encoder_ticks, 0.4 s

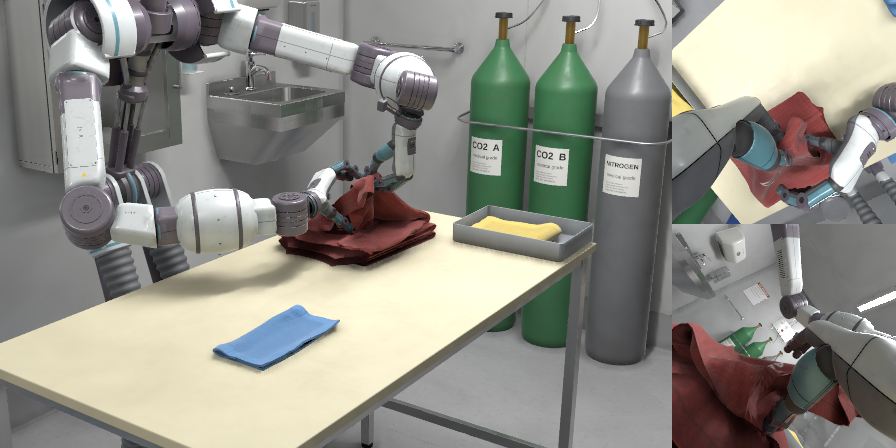R joints 44 28 -52 96 133 -44 -113, 565 147 125, 20 84 -50, -31 54 78, 118, tips 21 -11 153, 30 127 154, 6 127 155. L joints 87 36 -76 87 88 -103 50, 631 139 191, -81 1 -58, -58 1 81, 0, tips 21 -49 154, 31 -67 156, 6 -65 155. Torso joints 526. Base. Camera 1875 -1728 764, -56 78 -29, 81 58 0
2550,2371,1457,3140,3557,1549,760,118,21,-11,153,30,127,154,6,127,155,3036,2460,1188,3035,3044,873,2612,0,21,-49,154,31,-67,156,6,-65,155,526,0,0,2048

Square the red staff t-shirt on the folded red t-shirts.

2550,2356,1450,3140,3543,1562,767,118,21,-11,153,30,127,154,6,127,155,3036,2460,1188,3035,3044,873,2612,0,23,-70,147,29,-51,150,7,-59,152,526,0,0,2048
